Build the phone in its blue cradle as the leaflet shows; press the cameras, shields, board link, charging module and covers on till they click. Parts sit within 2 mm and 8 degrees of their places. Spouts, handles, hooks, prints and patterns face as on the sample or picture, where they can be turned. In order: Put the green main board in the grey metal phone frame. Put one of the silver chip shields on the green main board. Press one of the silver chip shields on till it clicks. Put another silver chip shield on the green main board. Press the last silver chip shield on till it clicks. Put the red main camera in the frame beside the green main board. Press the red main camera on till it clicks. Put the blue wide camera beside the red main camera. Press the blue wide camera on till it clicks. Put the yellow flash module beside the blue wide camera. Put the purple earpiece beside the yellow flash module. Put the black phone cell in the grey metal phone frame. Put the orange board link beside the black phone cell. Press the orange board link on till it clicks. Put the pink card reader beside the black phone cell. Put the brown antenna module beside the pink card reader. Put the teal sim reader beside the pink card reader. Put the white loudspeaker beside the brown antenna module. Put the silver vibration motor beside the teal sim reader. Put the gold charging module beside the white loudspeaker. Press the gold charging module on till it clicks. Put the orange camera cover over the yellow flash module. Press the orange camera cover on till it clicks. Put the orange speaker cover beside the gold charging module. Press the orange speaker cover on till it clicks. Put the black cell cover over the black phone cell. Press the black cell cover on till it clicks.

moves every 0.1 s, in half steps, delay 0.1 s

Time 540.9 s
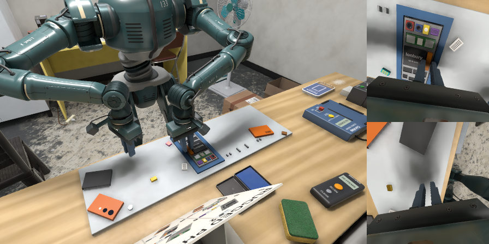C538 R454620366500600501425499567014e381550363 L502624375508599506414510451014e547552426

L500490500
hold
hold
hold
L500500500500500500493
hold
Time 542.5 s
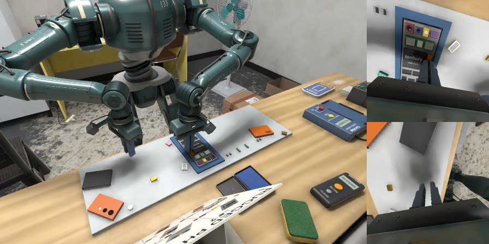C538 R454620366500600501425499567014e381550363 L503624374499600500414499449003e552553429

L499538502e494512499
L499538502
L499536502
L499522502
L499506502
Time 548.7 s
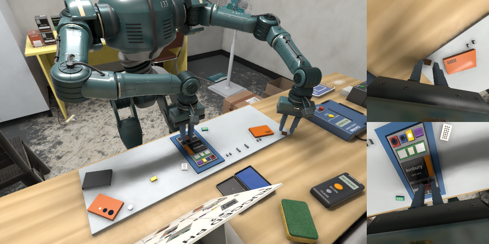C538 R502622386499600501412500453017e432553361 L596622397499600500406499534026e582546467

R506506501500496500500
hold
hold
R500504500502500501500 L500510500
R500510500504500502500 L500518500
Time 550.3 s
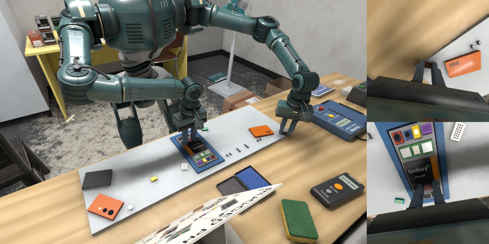C538 R504626386499600502414500450022e434555362 L596626397499600500406499534018e581548466

hold
hold
R500496500 L500494500
R500486500 L500480500
R493476488500504500500 L486472498500502500500
R480474468500512500500 L462474495498508499500
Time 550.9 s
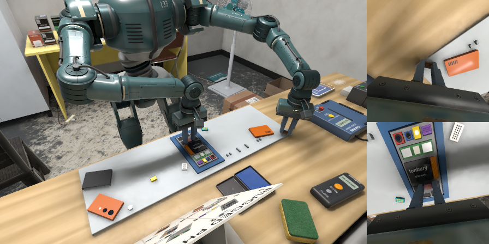C538 R503625386499600502413500450022e434555362 L596623397499600500406499534017e582548467

R464478445500520500500 L435482493499514497500e504482502
R452484428500526500500 L414486490501518498500
R446488419500528500500 L400488486501520498500
R445492416500530500500 L398490487498520499500
R446494414498530499500 L398492487498520499500
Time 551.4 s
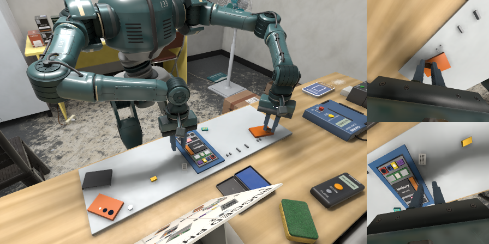C538 R493620369499600502405500469022e422551358 L576619394501600500412501547017e582544466

R444496413498530499500 L397494488498522499500
R444498413499530502500 L395496488499522497500e484498464
R445500416499530502500 L396498486499520497500e480496457
R445502416498530499500 L398500487498520499500e475500450
R443506415498530499500 L398502487498522499500
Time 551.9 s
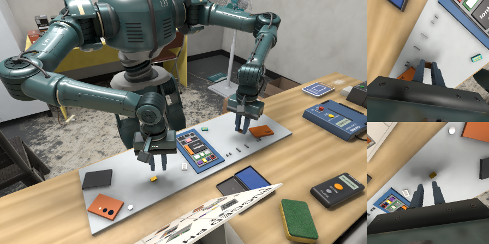C538 R478619346499600501400499496022e407548357 L549618390503600498423504563017e579544458

R443508415499530502500 L398502487498522499500
R445510416499530502500 L397504488498520499500
R451512426498526499500 L400504487498520499500
R461516442498520499500 L398504487498522499500e452504442
R475516464500512500500 L398506487498522499500
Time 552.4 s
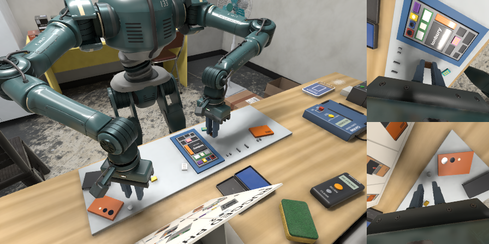C538 R465622325500600501402500522022e400549358 L522618387503600495436506577017e570546445

R490508484 L398508487498520499500
L409510490498518499500
L428514492498514499500
L456514495498510499500
L481506498
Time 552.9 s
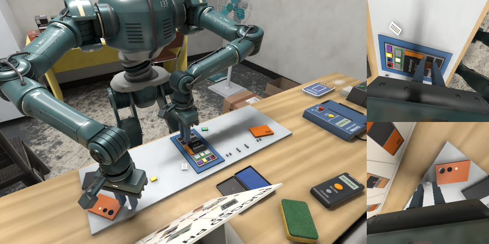C538 R463623322500600501403499525022e400550358 L498621384504600493450508586017e555550430

hold
hold
hold
L501506498497500505500
L500512500497500507500
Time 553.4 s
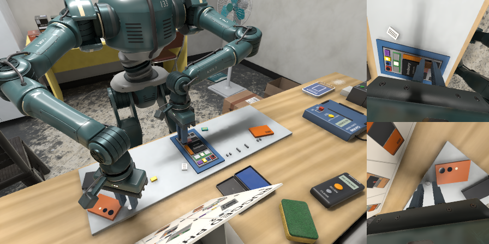C538 R463623322500600501403499525022e400550358 L498621383504600493450508587017e554550430

L502512501497500505500
L500508500
L500508500
hold
L500504500
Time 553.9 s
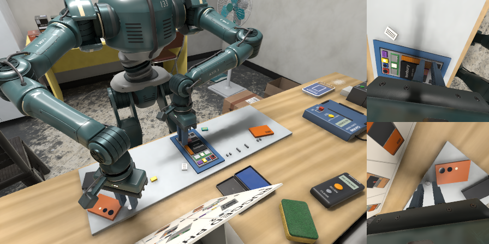C538 R463623322500600501403499525022e400550358 L498624383500600491450508586017e556552432

hold
hold
L500502500500500500510
L500502500500500500503
L500496500
L500490500
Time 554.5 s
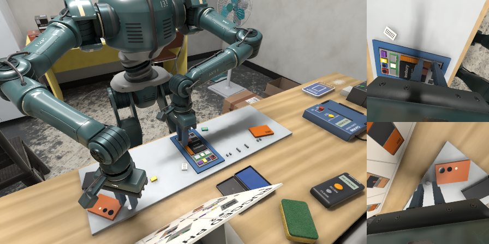C538 R463623322500600501403499525022e400550358 L498624383500600491450508586020e556552432

L509480509500504500500
R500500500 L525476523502512501500e531476519
L544478539506522501500
L559486553509530500500
L566496561509534500500
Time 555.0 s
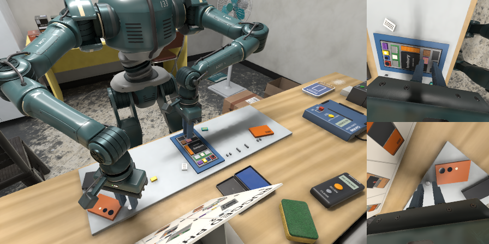C538 R463624322500600501403499525022e400550358 L506619391499600494463505593020e564547438

L567502563509534500500
L559508557507530499500
L547514545505524498500
L529516527504516497500
L513510511
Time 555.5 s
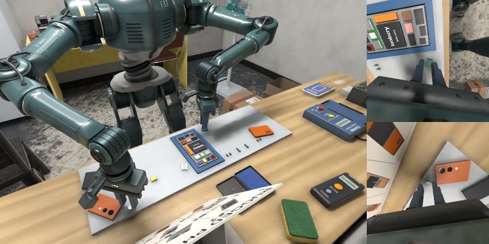C538 R463623322500600501403499525022e400550358 L519621404499600500487500599020e574546451

hold
L500500500
hold
L500502500502500501503
L500506500
L500510500500500500500
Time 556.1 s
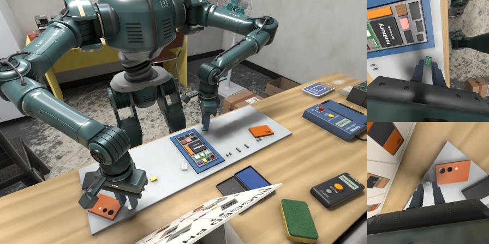C538 R463623322500600501403499525022e400550358 L520622404499600501487499599023e574546451

L500512500
L500512500
L500514500
L500512500
hold
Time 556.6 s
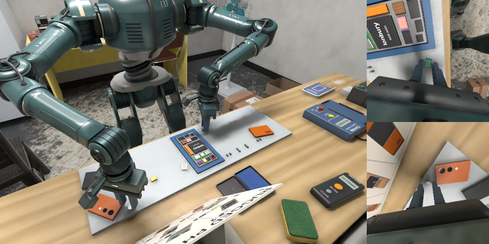C538 R463623322500600501403499525022e400550358 L520625404499600500487500599023e574548451

hold
hold
L500500500500500500486
hold
hold
hold
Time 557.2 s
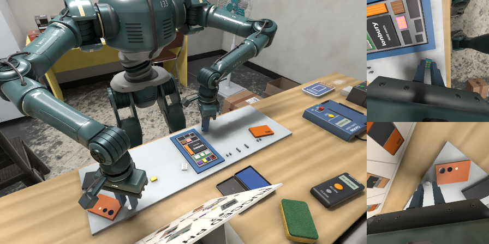C538 R463623322500600501403499525022e400550358 L520626404499600500487500599015e574548451

L500492500e501490498
L500480500e503482499
L495472493498496499500
L488474483496486498500
L478482472494478499500
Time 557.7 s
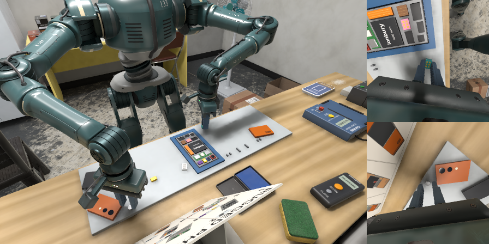C538 R463623322500600501403499525022e400550358 L519621403500600499483501599014e574545449

L472490462494470499500
L466496455492466498500
L466502455490466497500
L471506459491470496500
L478510467493476497500
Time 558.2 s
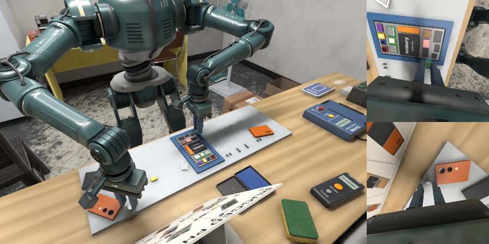C538 R463624322500600501403499525022e400550358 L511620393503600493459507591014e568547442

L485510480496484498500
L493506492
hold
hold
L500506500
L500510500
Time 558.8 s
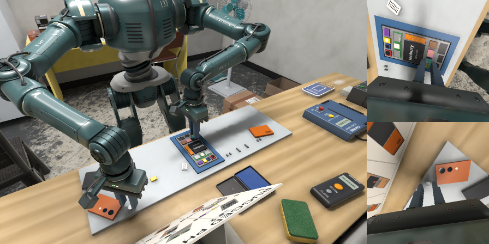C538 R463623322500600501403499525022e400550358 L509622389505600492450510586014e564549438

L500512500501500498500
L500508500
L500506500
L500506500
hold
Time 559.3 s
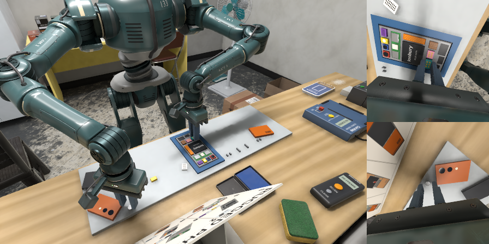C538 R463623322500600501403499525022e400550358 L509624389506600492450510586014e563550438

hold
hold
L499502502500500500510
L499502502500500500503
L500496500
L501488498e503488499
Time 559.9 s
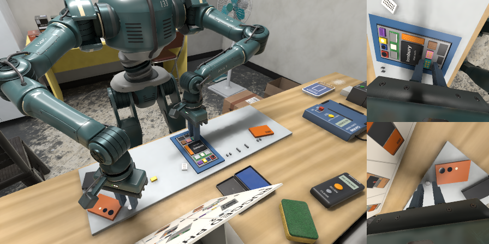C538 R463623322500600501403499525022e400550358 L509624390506600492450510586023e563550438

L496480489501504503500e495482491
L491476472501512503500e489484486
L486478451504520502500
L482486436505526503500
L477492427505530503500
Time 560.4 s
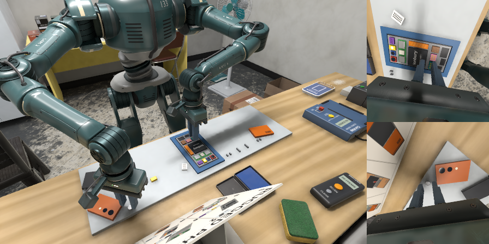C538 R463623322500600501403499525022e400550358 L507619382503600493459507591017e558547433

L477496423505532503500
L477500423505534503500
L478506425506534501500
L479510432506528501500
L483516448504522502500
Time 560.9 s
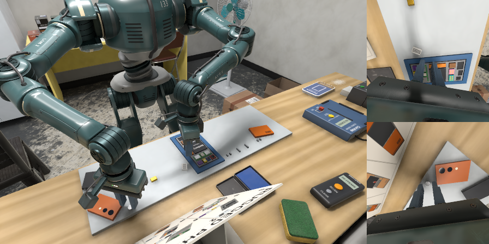C538 R463623322499600501403499525022e400550358 L501619364499600499485501599017e545549424

L491516467502514501500
hold
hold
hold
L501502498498500499514
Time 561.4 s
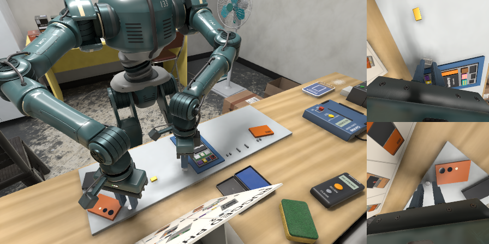C538 R463623322500600501403499525022e400550358 L499622357498600501496498600017e535551420

L501506498
L500508500500500500500
L500508500
L500508500
L500508500
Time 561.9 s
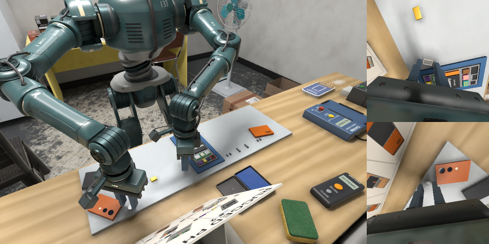C538 R463623322500600501403499525022e400550358 L499624357499600501496499600031e535552420

L500512500
L498514499
L500510500
L500504500
hold
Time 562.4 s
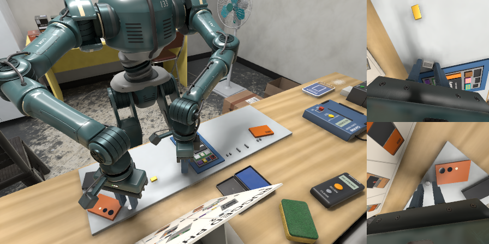C538 R463623322500600501403499525022e400550358 L499626357498600501496499600031e534553420

hold
L500500500500500500487
hold
hold
hold
L500496500
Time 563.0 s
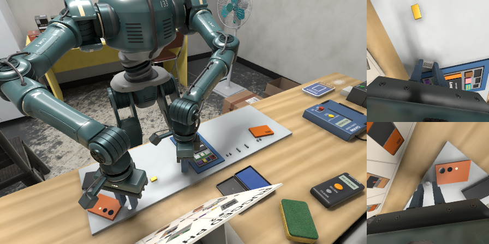C538 R463623322500600501403499525022e400550358 L499626357498600501496499600024e534554420

L500480500
L500466500500492500500
L500472500500456500500e507482499
L500490500500416500500e503488499
L500498500500396500500e499494497
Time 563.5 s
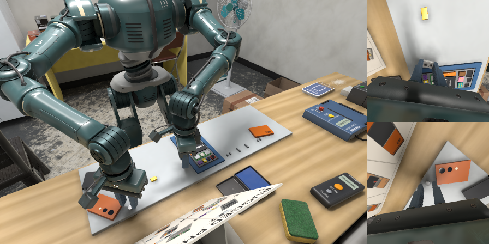C538 R463623322500600501403499525022e400550358 L499621357499600501475499597024e535551420

L500500500500394500500
L500500500500392500500
L500502500500392500500
L500500500500392500500e498502499
L501498503500398500500
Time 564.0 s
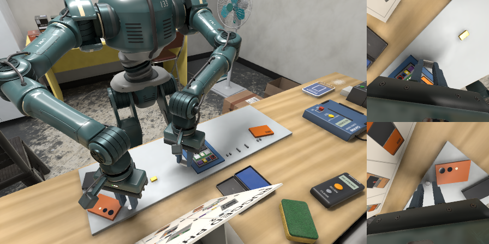C538 R463623322500600501403499525022e400550358 L499621357499600501406498534024e535551420

L499494520499426502500
L497490539499458502500
L497490556500472500500
L496492569502472501500e553486523
L494496577502470501500e551490524
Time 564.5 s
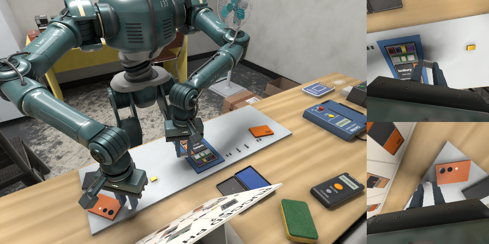C538 R463623322500600501403499525022e400550358 L498619366499600500402499482024e542551423

L494500577502468501500
L494504577502468501500
L496508573500470500500
L496514560501474498500
L496518545502480501500
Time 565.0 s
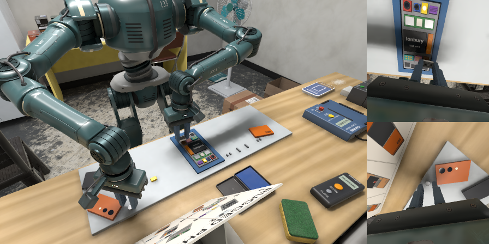C538 R463623322500600501403499525022e400550358 L497620386499600500411499454024e555551431

L498512523502490501500
L498504508
hold
hold
R500510500 L500506500504500502500
R500518500 L500512500507500503500
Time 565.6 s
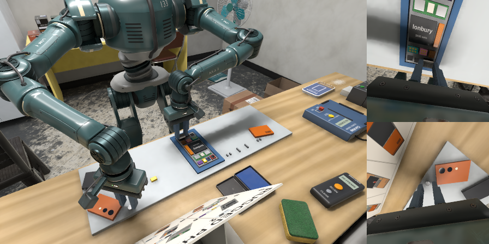C538 R463623322500600501403499525022e400550358 L497622389499600501413499450024e556552432

R500522500 L498512499
R502518501 L498508499
L501506498
L503506499
L500506500
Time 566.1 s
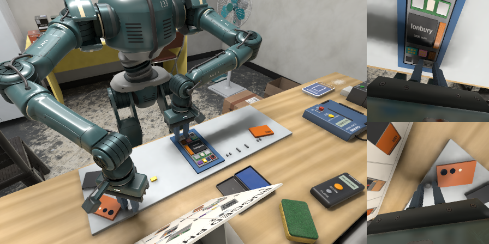C538 R463628322500600501403499525022e401552358 L496624389497600504413499450024e556554432

hold
hold
hold
R498500499500500500486 L500502500500500500510
L500502500500500500505
hold
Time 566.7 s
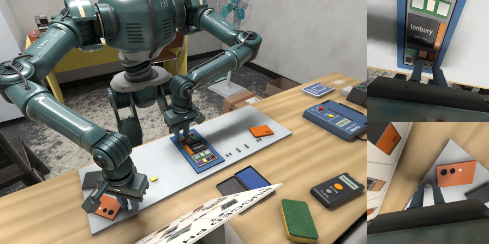C538 R463628322500600501403499525017e401552358 L497625389497600504413499450029e556554432

hold
hold
hold
R500494500 L499496502
R500480500 L499486502
R509472513500498500500 L514476502
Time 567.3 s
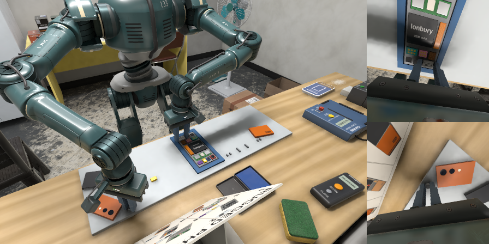C538 R463627322500600501403499525012e400551358 L496624389497600504413500450029e556554432

R523472535500490500500 L539474503500504500500e528476516
R540478561500480500500e504484495 L567478508500508500500e544474532
R552482582500474500500 L590484512500508500500e555478546
R558486596500472500500 L600488513498510499500e559482557
R559490599500470500500 L605490512498510499500e557484563
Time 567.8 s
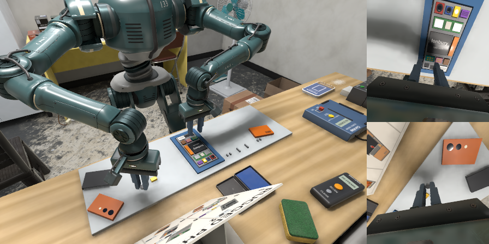C538 R471620336500600500401500511012e401548358 L512619391498600503411499454029e564549439

R562494598502470501500 L604494514500510500500e548488561
R562498598502470501500 L604496514500510500500e544486561
R560500597500470500500 L604500514498510499500
R560500597500470500500 L605500512498510499500
R560502597500470500500 L605502512498510499500
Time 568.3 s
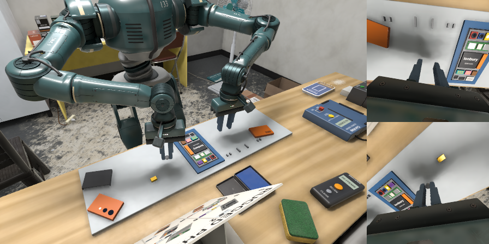C538 R487619362499600500401499483012e412549357 L539618395498600502407499463029e577545455

R559506599503470499500 L604506514498510499500
R559508599503470499500 L604508514499510497500
R560510597500470500500 L604510514499510497500e515490538
R554512586500474500500 L592514511498510499500e510494529
R541516566500480500500 L574516509498508499500
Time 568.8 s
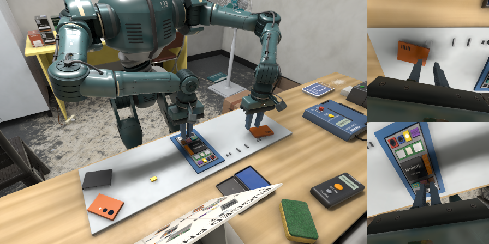C538 R502621388499600501410500457012e431552361 L567620399499600500404499472029e583544468

R527516542500486500500 L544514505
R511510519 L519508502
hold
hold
hold
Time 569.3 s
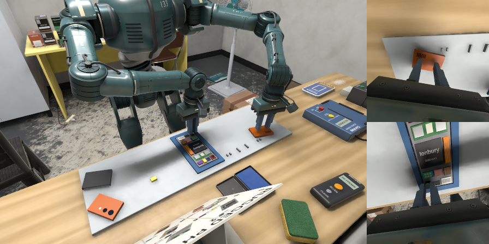C538 R507623396499600501414499450012e440554364 L575622400499600500403499474029e583545471

hold
R501504498504500502500 L500500500500502500540
R499510497505500503500 L500500500500502500540
R500512500 L500500500500500500540
R500510500 L500500500500498500540
R500508500 L500500500500500500540
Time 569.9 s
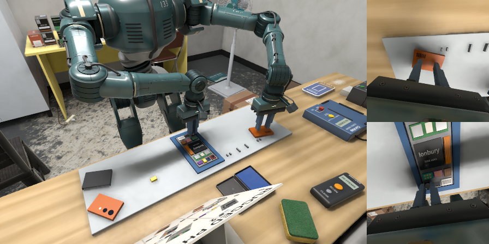C538 R507625396498600503414500450012e440555365 L575622400499600500403499475029e583545471

R500506500 L500500500500500500540
R500504500 L500500500500500500540
L500500500500500500539
hold
L500500500
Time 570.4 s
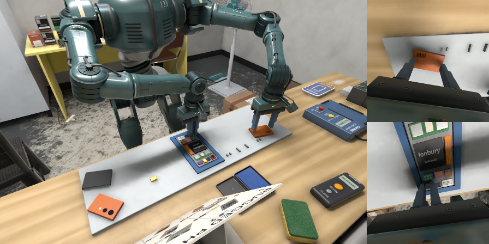C538 R507626396498600503414500450012e440555365 L575622400499600500403499475071e583545471

hold
hold
hold
R500502500500500500510
R500502500500500500505
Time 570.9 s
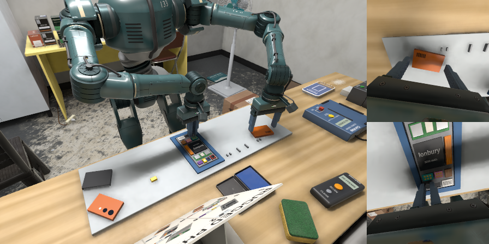C538 R507626396498600503414500450012e440555365 L575622400499600500403499475088e583545471

hold
hold
R500494500
R500486500
R494478490500504500500
R483474472500514500500
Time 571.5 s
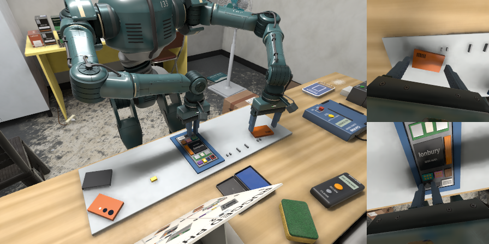C538 R507625396498600503414500450017e440555365 L575622400499600500403499475088e583545471

R469476450500522500500
R459482434498530499500
R452488424498534499500
R451492421498536499500
R451494421500536500500
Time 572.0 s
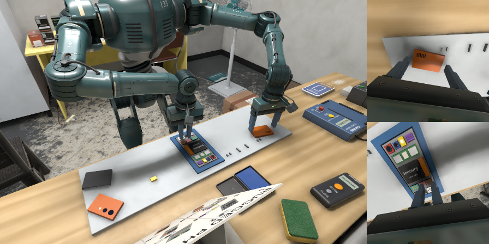C538 R497620380499600502404500472017e424551359 L575622400499600500403499475088e583545471

R450498423500534500500
R450502423498534499500
R450504423497534501500
R451506421497536501500
R451510421497536501500
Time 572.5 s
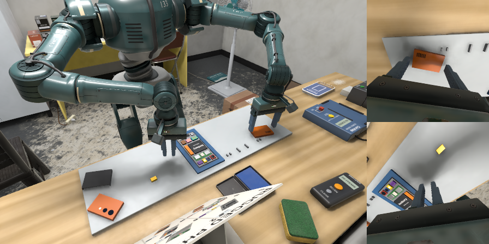C538 R484620359500600501400500504017e410550357 L575622400499600500403499475088e583545471

R456514430500532500500
R466518446500524500500
R478516467499538502500
R491510487499570502500
R499502497498594499500
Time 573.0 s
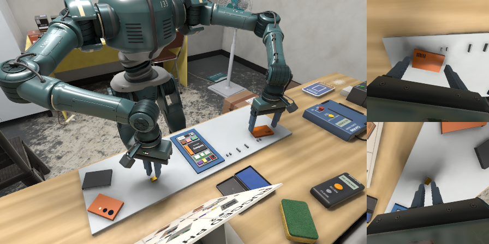C538 R476623346499600501405499531017e404551358 L575622400499600500403499475088e583545471

R500500500498602499500
R500500500500582500500
R500500500500542500500
R500500500500512500500
hold
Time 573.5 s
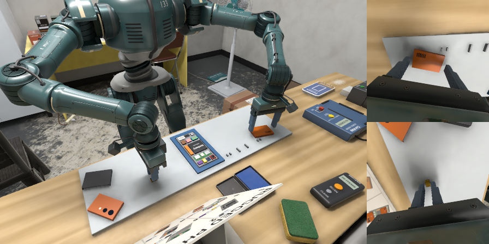C538 R476623345500600501448499585017e403553358 L575622400499600500403499475088e583545471

R500500500
R500502500500500500504
R500506500
R500510500
R500512500
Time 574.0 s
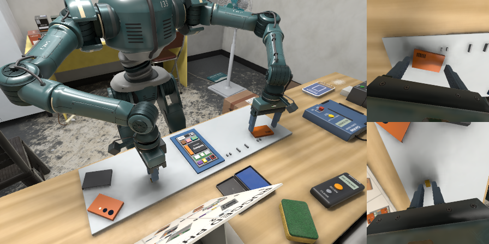C538 R476624345500600501449499586021e403553358 L575622400499600500403499475088e583545471

R500512500
R502514501
R502514501
hold
hold
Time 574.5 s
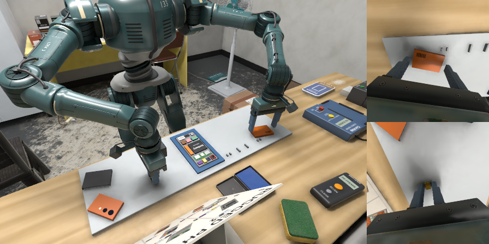C538 R476627345500600501448499586021e404554359 L575622400499600500403499475088e583545471

hold
R500498500500500500487
hold
hold
hold
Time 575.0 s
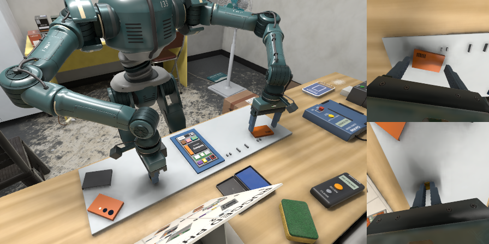C538 R476627345500600501448499586012e404554359 L575622400499600500403499475088e583545471

R500494500
R500480500
R506470512
R518470533
R532474558e520488496
